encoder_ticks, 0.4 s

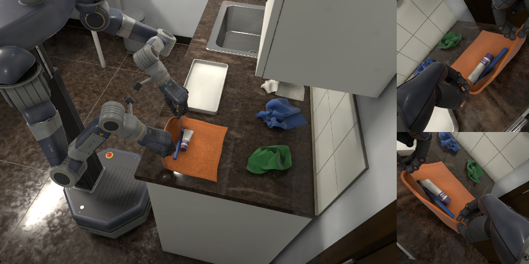R joints 39 23 -45 123 20 -97 4, 446 -162 977, 6 2 -100, 96 27 7, 0, tips 16 43 122, 23 57 125, 6 56 124, -10 43 56, -22 42 51. L joints 27 56 -79 116 26 -90 55, 445 18 977, 6 -2 -100, -96 28 -7, 0, tips 17 -44 122, 24 -55 125, 5 -51 124, -11 -43 56, -22 -41 51. Torso joints 604. Base. Camera 658 -655 1761, -11 61 -79, 97 23 3
2495,2312,1538,3451,2279,948,2095,0,16,43,122,23,57,125,6,56,124,-10,43,56,-22,42,51,2359,2684,1148,3362,2344,1018,2679,0,17,-44,122,24,-55,125,5,-51,124,-11,-43,56,-22,-41,51,604,0,0,2048

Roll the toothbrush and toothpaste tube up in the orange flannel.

2484,2370,1537,3410,2309,954,2124,0,16,53,118,23,51,123,5,52,122,-10,43,56,-21,41,51,2347,2703,1178,3327,2369,1031,2656,0,18,-62,114,21,-44,121,5,-44,119,-11,-43,55,-22,-41,51,604,0,0,2048
